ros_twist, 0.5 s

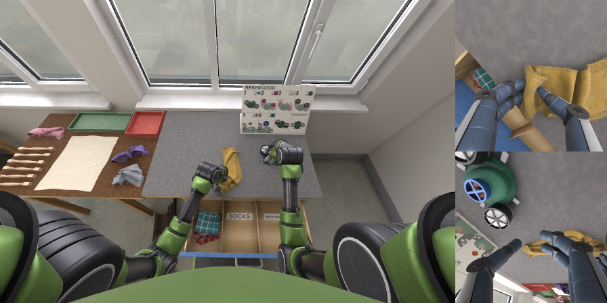R 530 -195 892, 25 27 -93, -92 37 -14, 29, tips 0 -24 145, 12 22 147, -12 23 147. L 414 45 786, -8 7 -99, 74 -67 -10, 13, tips 0 15 145, 12 -15 146, -12 -15 146. Base. Head 0 57. Camera 102 0 1601, 54 0 -84, 0 -100 0

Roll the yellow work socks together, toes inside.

right_twist: {linear: {x: 0.000, y: 0.000, z: 0.000}, angular: {x: 0.00, y: 0.00, z: 0.00}}
right_gripper: {position: 0.030}
right_thumb: {thumb_x: 0.000, thumb_y: 0.000, thumb_z: 0.000}
right_index: {index_x: 0.000, index_y: 0.000, index_z: 0.000}
right_middle: {middle_x: 0.000, middle_y: 0.000, middle_z: 0.000}
left_twist: {linear: {x: 0.005, y: -0.004, z: -0.006}, angular: {x: -0.26, y: -0.29, z: -0.02}}
left_gripper: {position: 0.000}
left_thumb: {thumb_x: 0.000, thumb_y: -0.025, thumb_z: -0.011}
left_index: {index_x: 0.000, index_y: 0.021, index_z: -0.007}
left_middle: {middle_x: 0.000, middle_y: 0.019, middle_z: -0.008}
cmd_vel: {linear: {x: 0.000, y: 0.000}, angular: {z: 0.000}}
head: {pan: 0.00, tilt: 0.00}
